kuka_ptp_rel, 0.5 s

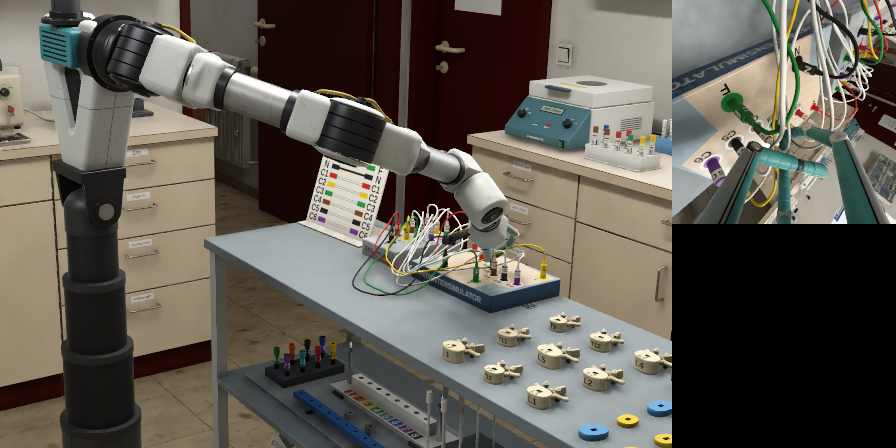R joints 64 60 -85 75 121 -25 -49, 734 -382 73, 64 46 -62, 51 35 79, 33, tips 0 53 154, 6 4 197, -6 4 197. Torso joints 489. Base. Camera -837 -1829 763, 60 75 -28, 79 -62 2

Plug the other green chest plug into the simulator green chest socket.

PTP_REL {A1 0.25, A2 0.25, A3 -0.32, A4 0.56, A5 -0.42, A6 0.25, A7 0.58}
GRIP(37.4)
SET_index({index_x 15.6, index_y 4.9, index_z 2.3})
SET_middle({middle_x -15.1, middle_y 6.0, middle_z 2.8})
